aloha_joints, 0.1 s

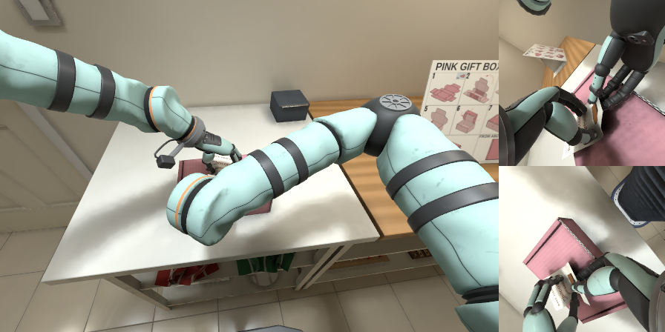R joints 99 30 -82 122 94 -125 -26, 459 0 967, 98 -1 -21, -21 -5 -98, 0, tips 15 37 105, 17 51 107, 4 47 107. L joints 129 42 -126 97 -18 26 107, 502 0 951, 7 -1 -100, -7 100 -1, 33, tips 11 -16 104, 18 -61 105, 4 -62 105. Torso joints 204. Base. Head -8 38. Camera 168 -11 1324, 67 -11 -74, -14 -99 3
[2.260, 0.727, -2.202, 1.698, -0.306, 0.446, 1.867, 0.41, 0.011, -0.016, 0.104, 0.018, -0.061, 0.105, 0.004, -0.062, 0.105, 1.733, 0.517, -1.423, 2.125, 1.649, -2.174, -0.448, 0.00, 0.015, 0.037, 0.105, 0.017, 0.051, 0.107, 0.004, 0.047, 0.107, 0.204, 0.000, 0.000, 0.000, -0.140, 0.657]

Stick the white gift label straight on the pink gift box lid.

[2.240, 0.718, -2.205, 1.691, -0.308, 0.436, 1.862, 0.41, 0.013, -0.016, 0.105, 0.018, -0.062, 0.106, 0.004, -0.062, 0.105, 1.735, 0.518, -1.419, 2.120, 1.648, -2.176, -0.452, 0.00, 0.013, 0.035, 0.105, 0.017, 0.045, 0.105, 0.004, 0.045, 0.106, 0.203, 0.000, 0.000, 0.000, -0.141, 0.657]
